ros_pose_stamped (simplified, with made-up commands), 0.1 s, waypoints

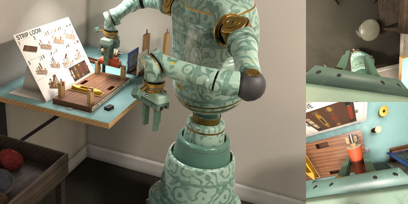R 344 -378 99, 4 -4 -100, -71 -71 0, 35. L 431 325 125, 0 0 -100, 26 -97 0, 43. Base. Camera 957 1424 741, -40 -82 -40, -91 40 7
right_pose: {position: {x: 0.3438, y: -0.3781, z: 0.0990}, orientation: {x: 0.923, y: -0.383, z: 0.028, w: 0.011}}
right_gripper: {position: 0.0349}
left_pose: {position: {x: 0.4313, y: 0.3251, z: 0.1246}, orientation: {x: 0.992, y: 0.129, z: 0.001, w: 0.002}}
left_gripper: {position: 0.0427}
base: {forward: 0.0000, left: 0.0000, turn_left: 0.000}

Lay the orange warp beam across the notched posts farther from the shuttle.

right_pose: {position: {x: 0.3414, y: -0.3750, z: 0.0961}, orientation: {x: 0.923, y: -0.383, z: 0.022, w: 0.008}}
right_gripper: {position: 0.0250}
left_pose: {position: {x: 0.4315, y: 0.3247, z: 0.1243}, orientation: {x: 0.993, y: 0.122, z: -0.003, w: 0.001}}
